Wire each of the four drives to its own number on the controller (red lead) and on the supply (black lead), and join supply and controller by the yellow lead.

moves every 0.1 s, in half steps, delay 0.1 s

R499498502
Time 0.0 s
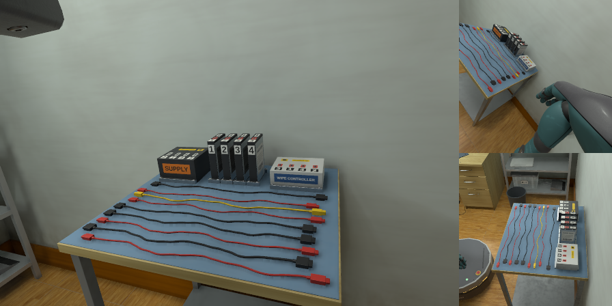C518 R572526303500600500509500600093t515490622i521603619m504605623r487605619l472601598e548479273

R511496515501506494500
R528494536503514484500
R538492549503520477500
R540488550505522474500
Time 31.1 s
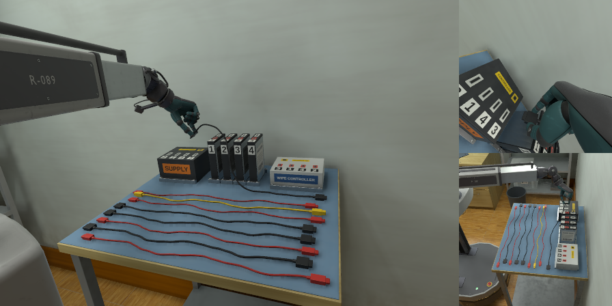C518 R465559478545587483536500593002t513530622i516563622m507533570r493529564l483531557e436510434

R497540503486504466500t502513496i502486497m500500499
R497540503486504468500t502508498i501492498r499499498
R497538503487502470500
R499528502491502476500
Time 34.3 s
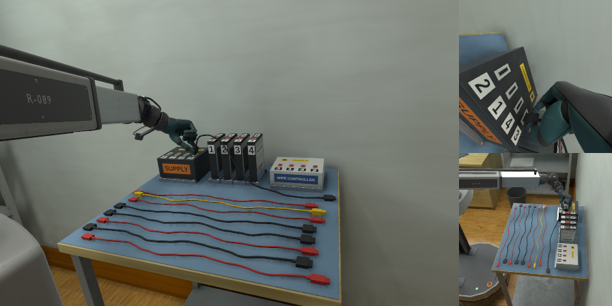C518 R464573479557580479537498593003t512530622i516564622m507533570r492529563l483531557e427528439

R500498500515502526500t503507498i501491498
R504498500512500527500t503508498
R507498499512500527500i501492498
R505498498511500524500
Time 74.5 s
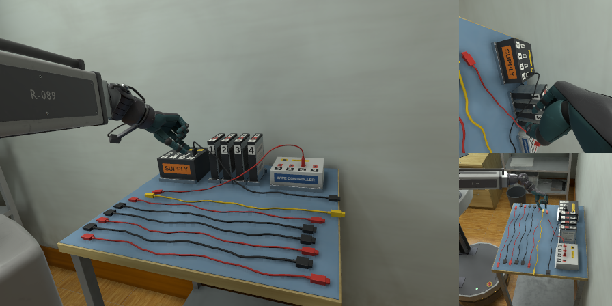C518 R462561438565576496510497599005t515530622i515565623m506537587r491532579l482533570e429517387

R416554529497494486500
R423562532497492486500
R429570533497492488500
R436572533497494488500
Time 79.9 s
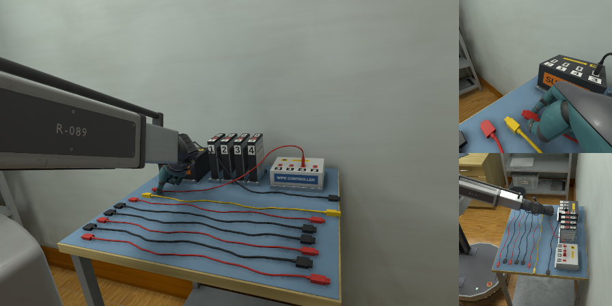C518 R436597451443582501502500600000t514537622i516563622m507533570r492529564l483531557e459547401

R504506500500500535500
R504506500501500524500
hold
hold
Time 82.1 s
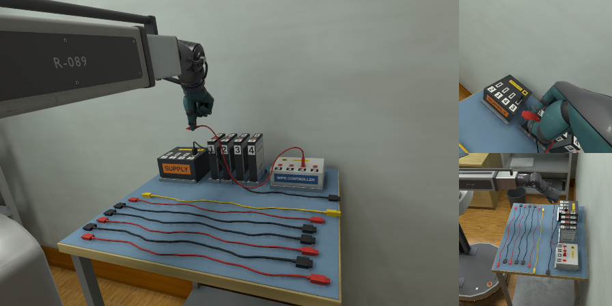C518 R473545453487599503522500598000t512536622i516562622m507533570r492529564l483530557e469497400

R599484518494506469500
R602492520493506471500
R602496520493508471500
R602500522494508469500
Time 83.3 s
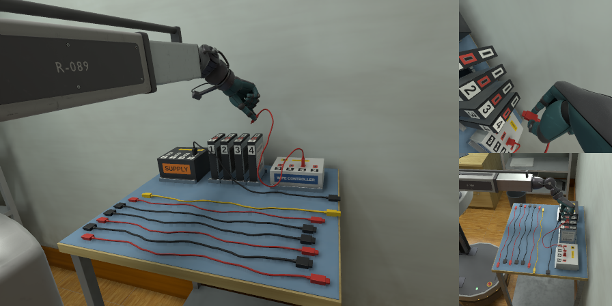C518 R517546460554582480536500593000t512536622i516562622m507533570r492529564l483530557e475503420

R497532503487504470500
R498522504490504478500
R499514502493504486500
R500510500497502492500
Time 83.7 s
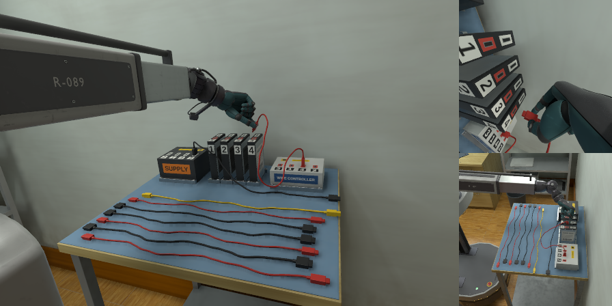C518 R517552461569566470539500592000t512536622i516562622m507533570r492529564l483530557e467514425

hold
hold
hold
hold
hold
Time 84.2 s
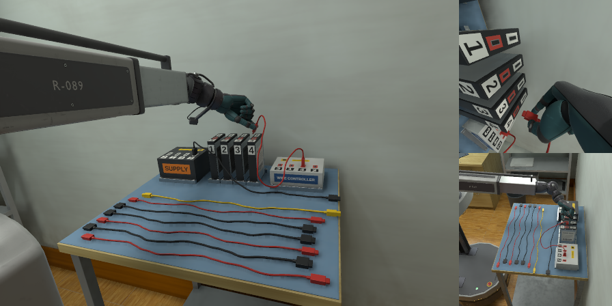C518 R517553461571563469540500592000t512536622i516562622m507533570r492529564l483530557e465516426

R496508500498502499500
R491514501497504501500
R496514500
R504510502500502500500
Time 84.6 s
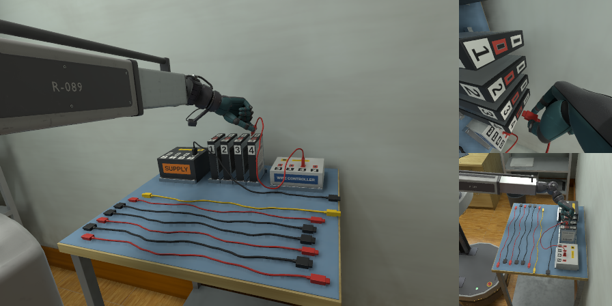C518 R515555461571563467542501591000t512536622i516562622m507533570r492529564l483530557e464517427

R511508500
R513508499
R512508498
R510508498
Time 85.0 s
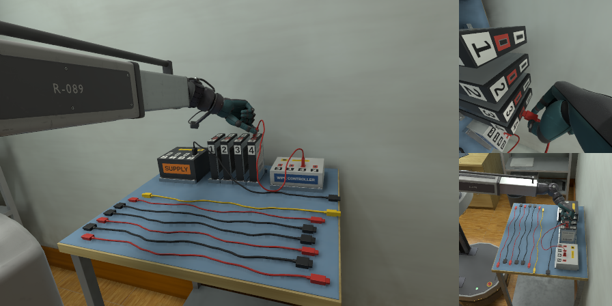C518 R517557461570563467542501591000t512536622i516562622m507533570r492529564l483530557e466519427

R505506498
hold
Rt506517493
hold
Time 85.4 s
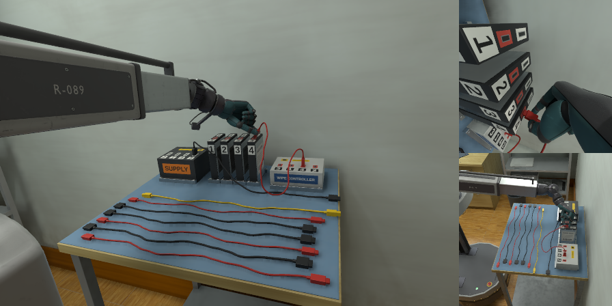C518 R518558460571563467542501591000t512536622i516562622m507533570r492529564l483530557e466520427

hold
hold
R497500501503500499500
R492500503505500498500
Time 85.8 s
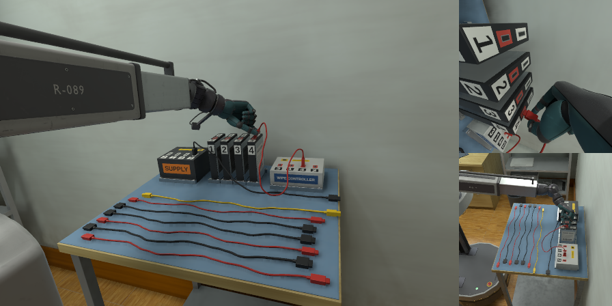C518 R518558460571563467542501591000t513536622i516562622m507533570r492529564l483530557e466520427

R490500502508500497500
R490500502508500497500
R490500502508500497500
R492502503508498501500
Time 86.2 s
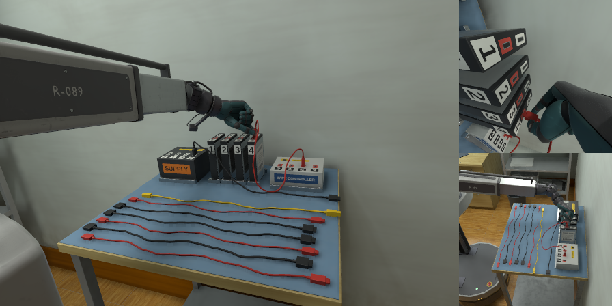C518 R516558461572563470542495590000t513536622i516562622m507533570r492529564l483530557e464521426

R497500501508498512500
R503498499509500524500t503517493
R504498500511500531500
R505498498510498533500
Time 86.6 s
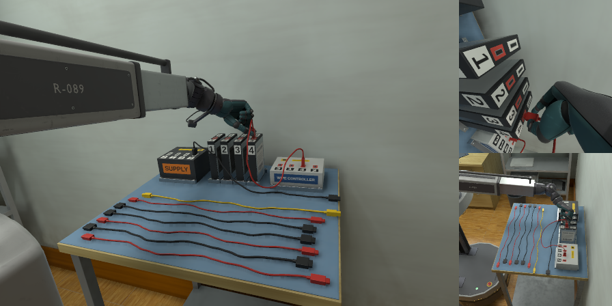C518 R515558461564572475543493590000t514536622i516562622m507533570r492529564l483530557e465518424

R507496499511498531500
R507496499511500531500
R505498498508500532500
R505498498508500532500
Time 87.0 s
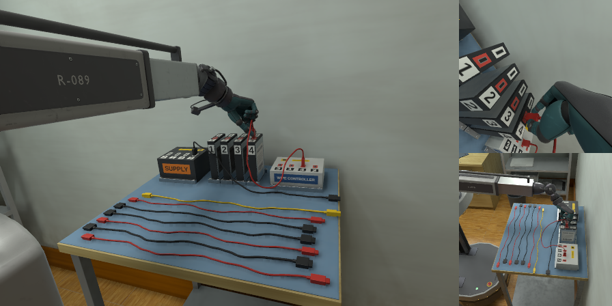C518 R515558461543589482543497590000t514536622i516562622m507533570r492529564l483530557e476510420

R507498499511500531500
R507498499510500528500
R503500499502500512500
R500500500496500494500t502517494
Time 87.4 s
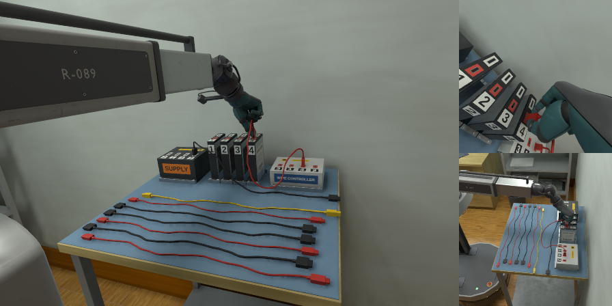C518 R516557461527596487543500590000t514536622i516562622m507533570r492529564l483530557e483507418

R499502502497500492500
hold
hold
hold
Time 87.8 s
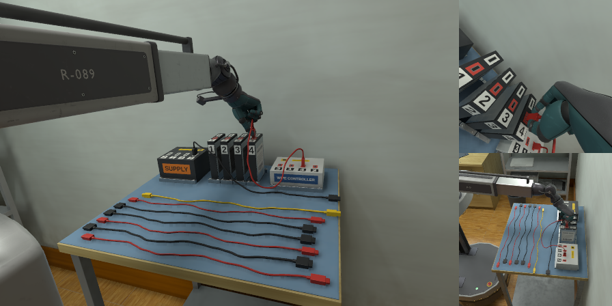C518 R515557461530594486543500590000t513537622i516562622m507533570r492529564l483530557e482508418

hold
hold
hold
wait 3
R502502501498504499500
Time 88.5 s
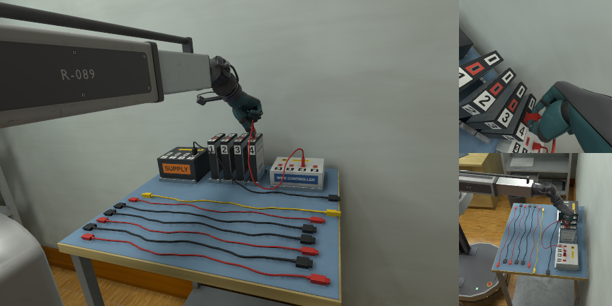C518 R516558461530594486543500590000t513537622i516562622m507533570r492529564l483530557e482508418

R502506501497508501500t505526487i505473490m500500501
R502512501500508500500t507533482i507466485
R502514501503508499500t507533481i507465484m501500500
R500516500505508498500t507534481i507463483m500500499
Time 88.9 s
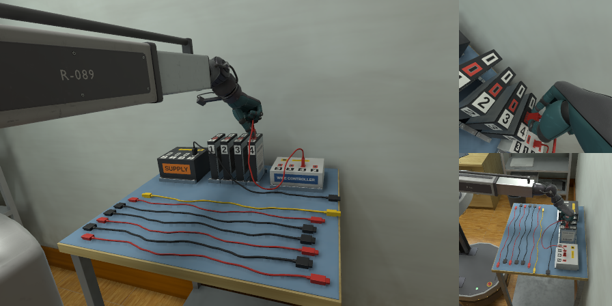C518 R516558461530594484547500588000t512537622i516562622m507533571r492529564l483530557e481508420

R500518500505506498500
R501520498503504499500t509535480i507464483
R503520499502504501500
R504520500
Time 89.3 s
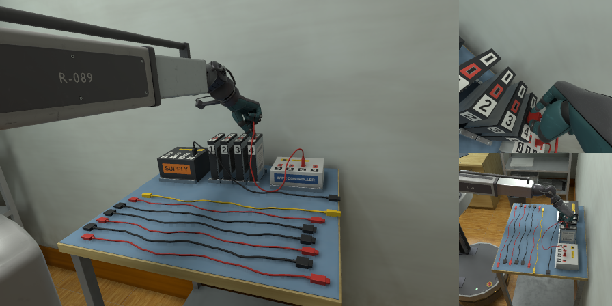C518 R515560461531594486551496586000t510539621i516562622m507533570r492529564l483530557e479511419

hold
hold
hold
hold
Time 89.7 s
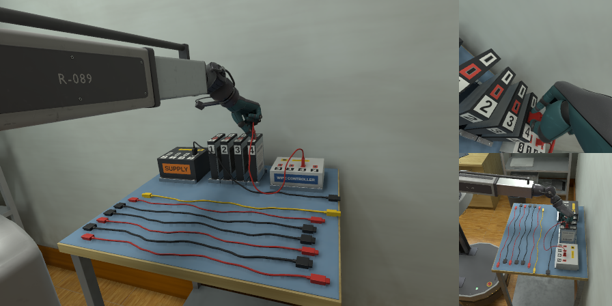C518 R515560461531594486552495585000t509539621i516562622m507533570r492529564l483530557e479511419

R504514500492492503500t510532483i506466485m500500501r499500500l500500501
R506508501489486504500t508518492i503479493m500500503r499500503l501499504
R506502501489488504500t506499499i500496499m500502508r499501510l500501508
R504498500492492503500t505491501i499504501m500502509l500502512
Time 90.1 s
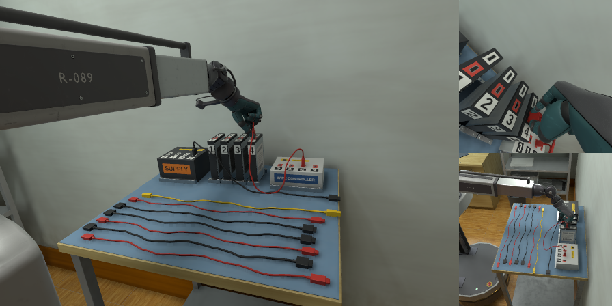C518 R515560461531594485548499588000t510538621i516562622m507533571r492529565l483530557e481510420

R504490500498494506500t504490501i499505501
R505480498502494505500t503491501i499505501m499502508r500501504
R505474498507492509500t501496500i500502500m499502507r500501504l500501503
R504472500509488510500t500499500m500501506
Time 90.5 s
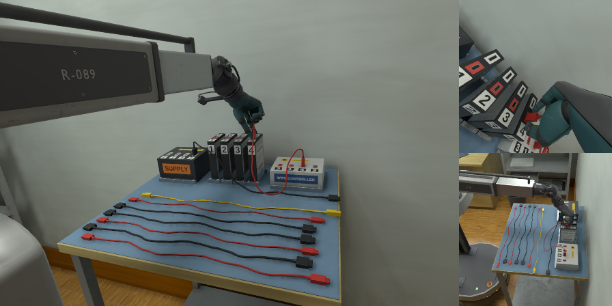C518 R516558461529594484543503590007t515528622i515567623m507535581r492530575l482532568e483507419

R504476500509488510500t499501500i500499500m500501502r500501501l500501502
R503482499507492509500m500500501
R504490500t500501500l500500501
R502496501501498503500
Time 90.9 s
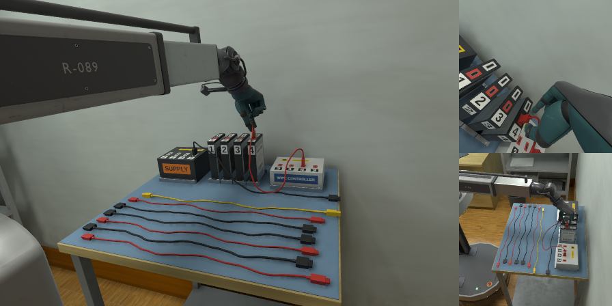C518 R516552461522597492536500593009t515528622i515567623m506536586r492531578l482533570e488502415

hold
hold
hold
R486472507501500498500t500501500i500498500
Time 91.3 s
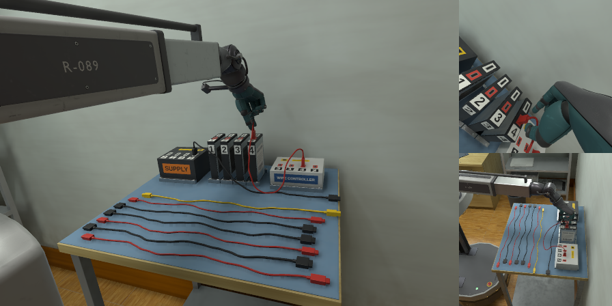C518 R516552461521597492535500594008t515528622i515567623m506536587r492531578l482532570e488502415

R468444508499500497500t500503499i500496499
R453440488498500495500t501509497i502490498m500499498r500499497l501500498
R443450465498500495500t500501500i500499500m501500500r500500499l501500500
R441472440497500492500t501508498i501493499m500500499r500499498l501500499
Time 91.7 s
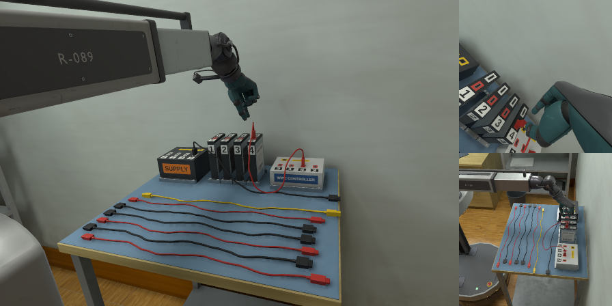C518 R508541460524597492535499594000t516533620i516560622m506536586r492531577l482532569e478492412

R442492423497500492500t502517494i503483495m500499496r500499496l501499497
R444502417496500494500t499497501i499504501m500500501r500500501l500500501
R441504418494500493500t499491503
R434510426495500491500m500501503
